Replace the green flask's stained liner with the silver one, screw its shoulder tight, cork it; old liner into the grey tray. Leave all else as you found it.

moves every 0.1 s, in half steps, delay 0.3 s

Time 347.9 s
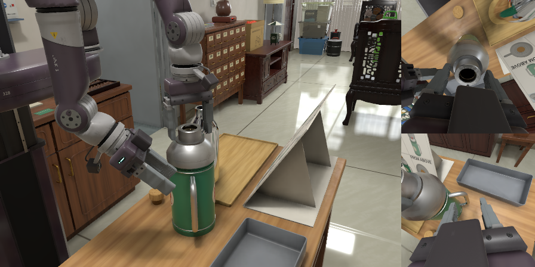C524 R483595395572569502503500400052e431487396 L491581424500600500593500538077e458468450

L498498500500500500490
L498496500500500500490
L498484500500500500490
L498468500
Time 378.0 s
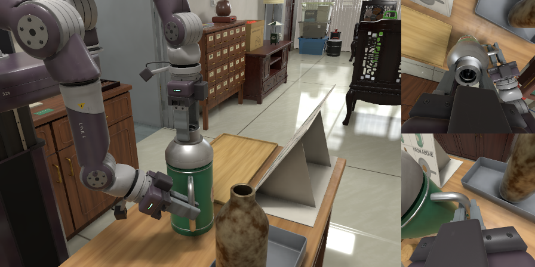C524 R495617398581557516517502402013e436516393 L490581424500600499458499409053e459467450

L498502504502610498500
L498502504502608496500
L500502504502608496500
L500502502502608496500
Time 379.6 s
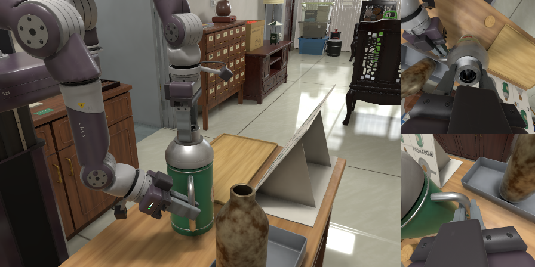C524 R495617399581557515517502402013e436516393 L490582425500600500523500597053e459467450

hold
L498498500500492498500
L498498500500454498500
L498498502500412500500
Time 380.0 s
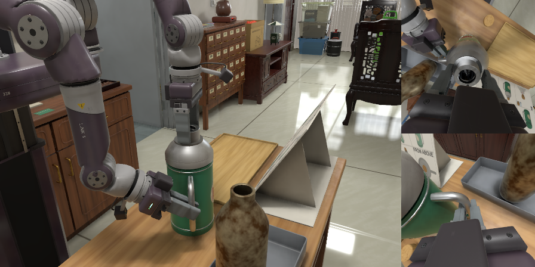C524 R495617398581557516518502402013e436516392 L491582425500600500524500597066e459468450

L498498502500394500500
L498498500498390500500
L498498500498390500500
L498498500500392502500
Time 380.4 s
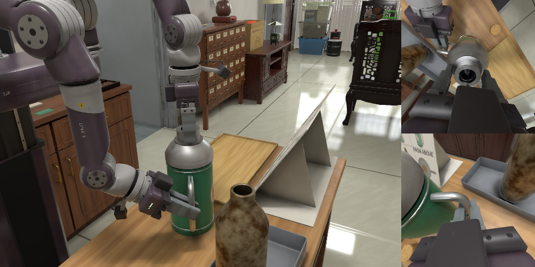C524 R495617399581557515517502402013e436516393 L491582425500600500490500600066e459467450

L498498500500392502500
L498498500500390500500
L496498500500390500500
L496498500498392500500
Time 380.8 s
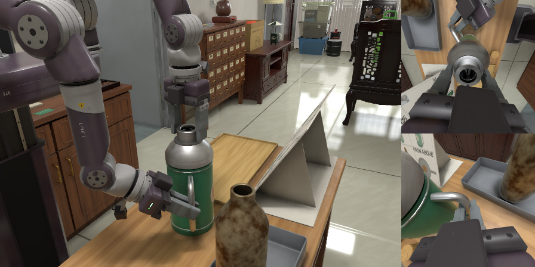C524 R495617399581557515517502402013e436516393 L491582425500600500414500551066e459467450

L498496500498390500500
L498496502500390500500
L498498500500390500500
L498498500500396500500
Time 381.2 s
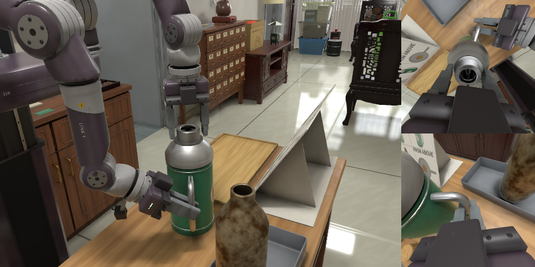C524 R495617399581557515517502402013e436516393 L490582425500600500404500472066e459467450

L498498500498422500500
L498498500498456500500
L498498502500480500500
L498498500500494500500
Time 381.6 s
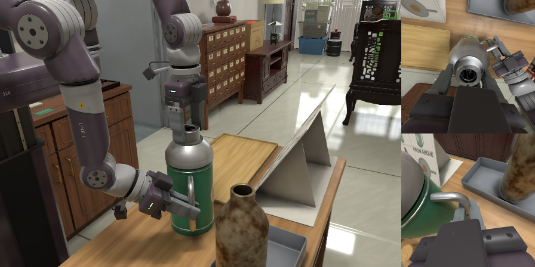C524 R495617399581557515517502402013e436516393 L490582425500600501452501412066e458467450

L498498500
L498498500500500500460
L498498500500500500460
L498500502500500500460
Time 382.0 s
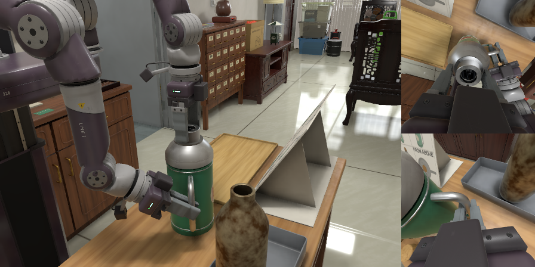C524 R495617399581557515517502402013e436516392 L490582425500600500465500406066e458467450

L498500502500500500490
L498500502500508500490
L498500502500546500490
L498500502502588500500
L498500502502608500500
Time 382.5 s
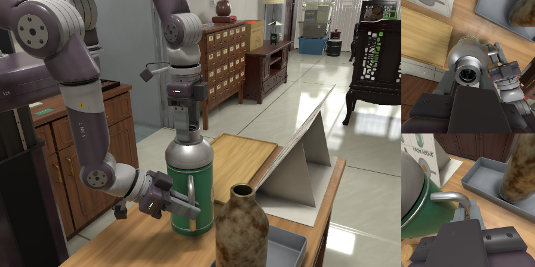C524 R495617399581557515517502402013e436516393 L490582425500600500465500406053e458467450

L498500502502608500500
L498500502502608500500
L498500502502610498500
L498500502502608498500
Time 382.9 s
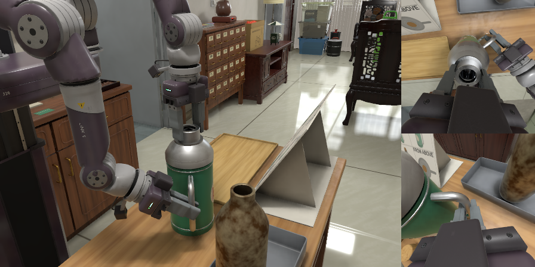C524 R495617399581557515517502402013e436516393 L490582425500600500428500431053e458467450

L498500502502610498500
L498500502502610498500
L498500502502610498500
L500500502502610498500
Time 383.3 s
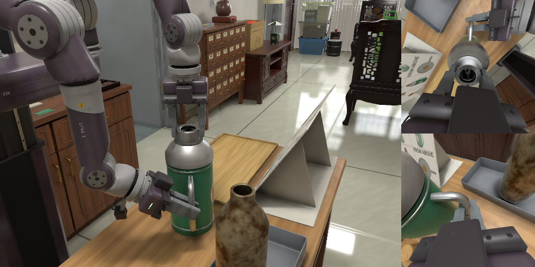C524 R495617399581557515517502402013e436516393 L490582425500600499400500506053e459467450

L498500502502608498500
L498500502502608498500
L498500502502602498500
L498500502502576498500
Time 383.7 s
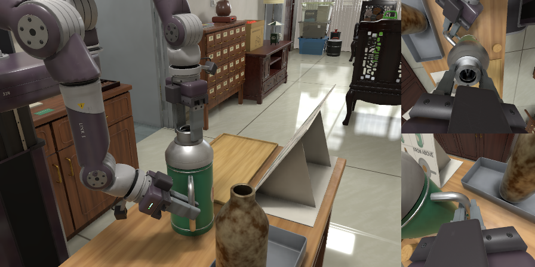C524 R495617398581557515517502402013e436516393 L490582425500600500437500578053e459468450

L498500502502546500500
L500498502502522500500
hold
L498498504
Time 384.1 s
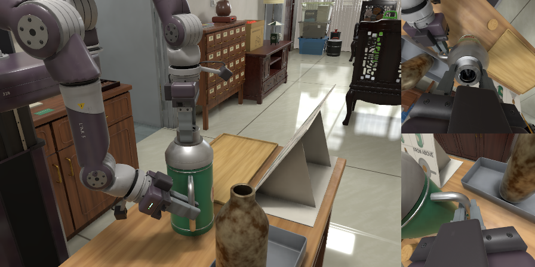C524 R495617398581557515517502402013e436516393 L490582425500600499514501599053e458468450

hold
L498498502502500498513
hold
hold
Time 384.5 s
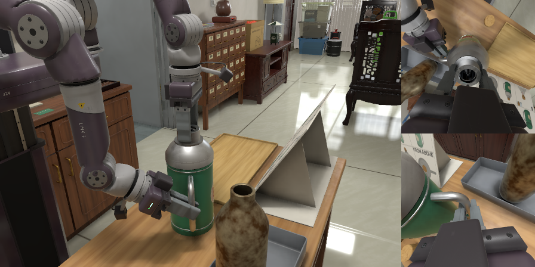C524 R495617399581557515517502402013e436516393 L490582425500600499524501597053e459468450

hold
L498500500500492500500
L498500500500456500500
L498498502500418500500
